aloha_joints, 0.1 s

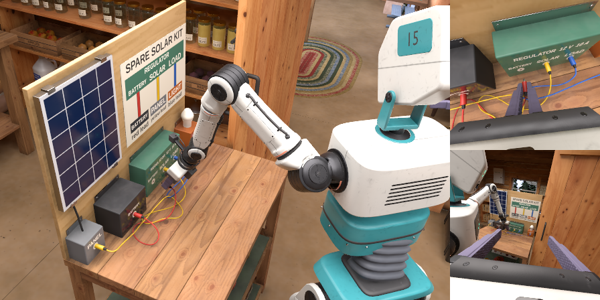R joints 1 51 66 127 -43 89 -16, 275 -281 441, 45 88 -15, 89 -45 0, 128. L joints -41 147 -22 110 26 -14 -24, 452 541 60, 41 31 -86, 68 -73 6, 12. Torso joints 353. Base. Camera -689 736 1061, 76 -27 -59, -28 -96 7
[-0.720, 2.558, -0.383, 1.928, 0.460, -0.238, -0.426, 0.10, 0.016, 0.890, 1.146, 2.220, -0.751, 1.560, -0.278, 1.00, 0.353, 0.000, 0.000, 0.000]

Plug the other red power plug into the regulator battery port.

[-0.764, 2.562, -0.319, 1.864, 0.863, -0.277, -0.688, 0.00, 0.016, 0.891, 1.146, 2.219, -0.750, 1.560, -0.278, 1.00, 0.352, 0.000, 0.000, 0.000]
